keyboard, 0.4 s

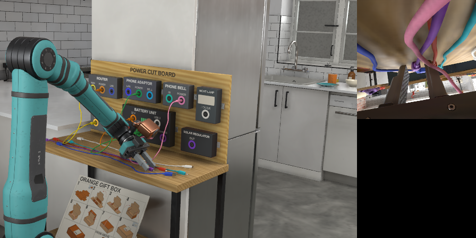R -91 530 1670, 64 57 -51, 62 0 78, 26. Camera 545, 1 20 98, 100 -4 0

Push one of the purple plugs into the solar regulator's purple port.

> s1 x26
